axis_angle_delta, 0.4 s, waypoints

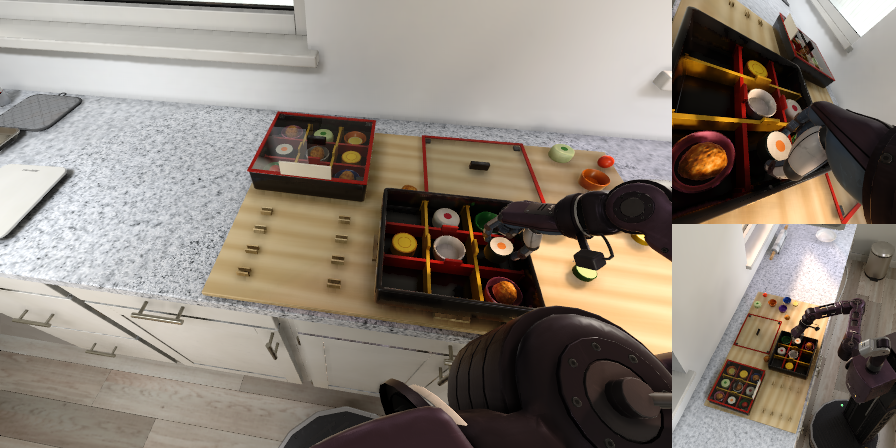R 214 -451 976, 0 0 -100, 98 18 0, 24, tips 13 14 104, 13 64 105, 6 37 57, -8 34 51, -18 33 46. Base. Camera 113 -43 1419, 53 -32 -78, -52 -85 0

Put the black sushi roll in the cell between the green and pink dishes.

position: -0.1 0.0 -2.1; rotation: -0.89 -0.42 -0.18 0.1; gripper: 1.0; thumb: 0.0 0.4 0.0; index: 0.0 -0.3 0.0; middle: 0.0 0.0 0.0; ring: 0.0 0.0 0.1; little: 0.0 0.0 0.0
base: 0.0 0.0 0.0
